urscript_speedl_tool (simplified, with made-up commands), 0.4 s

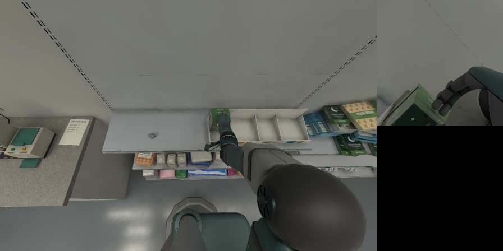R 160 638 360, 7 85 53, 5 -53 85, 23, tips 15 28 124, 21 66 125, 5 67 125. Base. Head 90 62. Camera 890, 0 88 47, 100 0 0

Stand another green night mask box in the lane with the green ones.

speedl(in_tool([-0.017, -0.039, -0.085, 0.18, 0.00, 0.01]), a=5)
rq_move(190)
set_thumb([0.000, 0.000, 0.000])
set_index([0.000, 0.003, 0.000])
set_middle([0.000, 0.000, 0.000])
set_base([0.000, 0.000, 0.000])
set_head([0.00, 0.00])
